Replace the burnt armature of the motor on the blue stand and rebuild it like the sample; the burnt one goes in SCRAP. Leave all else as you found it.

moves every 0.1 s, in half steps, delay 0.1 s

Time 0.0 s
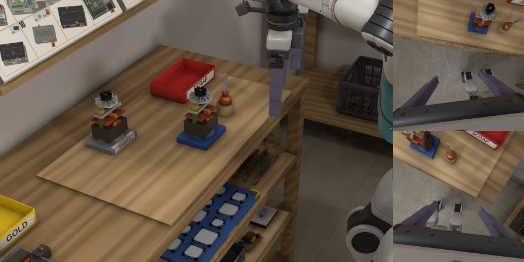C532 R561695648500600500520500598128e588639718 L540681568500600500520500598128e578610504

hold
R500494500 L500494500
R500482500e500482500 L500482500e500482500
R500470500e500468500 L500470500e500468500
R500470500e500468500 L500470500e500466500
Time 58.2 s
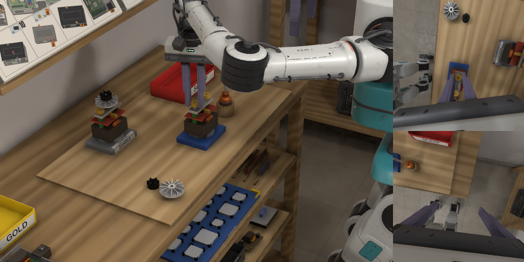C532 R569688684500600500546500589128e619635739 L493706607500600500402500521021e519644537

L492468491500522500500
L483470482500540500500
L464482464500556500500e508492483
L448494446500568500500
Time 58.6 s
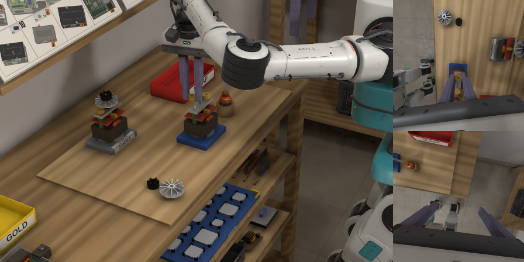C532 R569688684500600500546500589128e619635739 L490699604500600500410500543021e520642535

L437500434500578500500
L433502427498584501500
L432502425498588501500
L430500426498588501500
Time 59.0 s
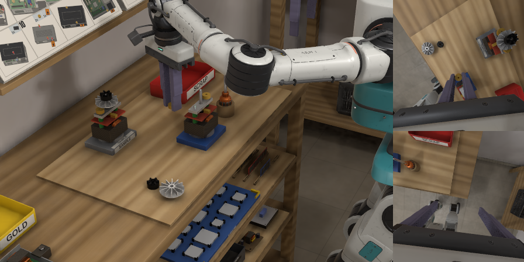C532 R569688684500600500546500589128e619635739 L475699589501600500450500586021e521644530

L433506431501588502500e503500493
L440516439501588502500e502500496
L448528446499588503500
L456540455497588502500
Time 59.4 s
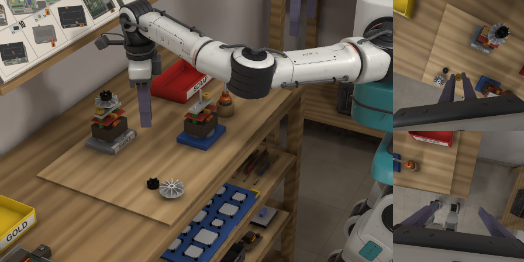C532 R569688684500600500546500589128e619635739 L462702574501600501514499599021e521645530

L465552465498588501500
L475562473501588502500
L481574482501588502500
Re499500498 L488584489499584503500e498526501
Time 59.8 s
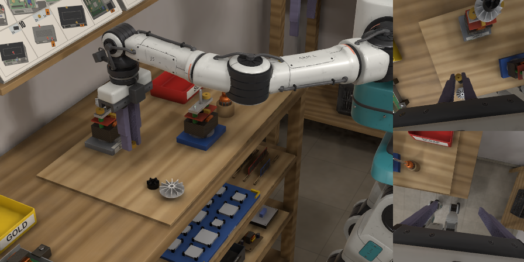C532 R569688684500600500546500589128e619635739 L455714567501600501573499569021e520651531

L495580496499570503500
L500566500500554500500
L500548500500532500500
L500532500500512500513
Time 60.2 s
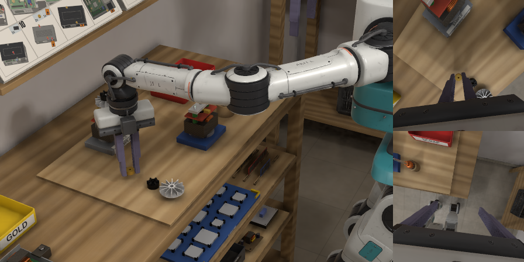C532 R569688684500600500546500589128e619635739 L454731566501600500596499527021e520656532

L502516499
hold
hold
hold
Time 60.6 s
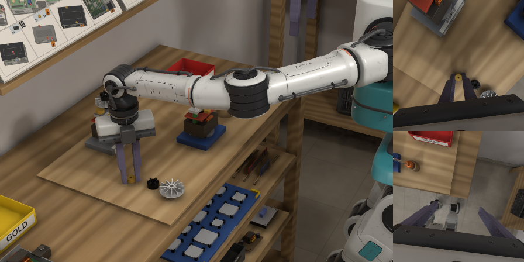C532 R569688684500600500546500589128e619635739 L454734566500600500597500525033e520657532

hold
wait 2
L498486501
L498470501500502500492
L500448500500512500500
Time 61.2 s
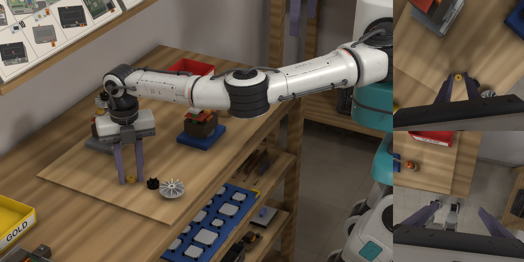C532 R569688684500600500546500589128e619635739 L453732566500600500597500525034e520656532

L501430502500526500500
L504414502500548500500
L506404506500568500500e503460498
L513404516500580500500e503460501
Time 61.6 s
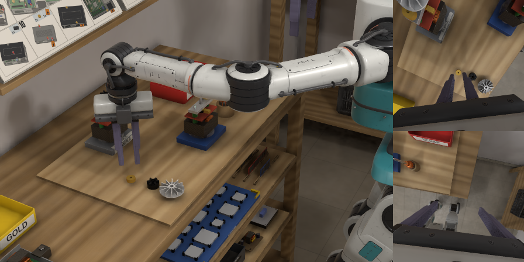C532 R569688684500600500546500589128e619635739 L454715566500600500600500497026e520649531

L522412526500584500500e499462506
L533426538500586500500
L542440549500586500500
L548456559499586498500
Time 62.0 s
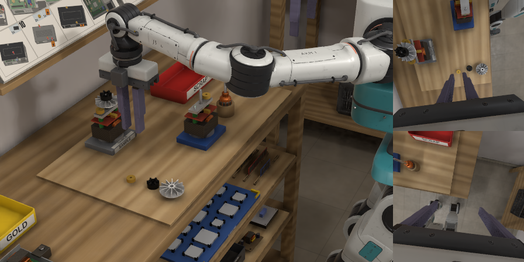C532 R569688684500600500546500589128e619635739 L460697573499600500578501437026e521642531

L557468568499586498500
L564482575500580500500
L566492579502576499500e498490511
L568500577501572497500
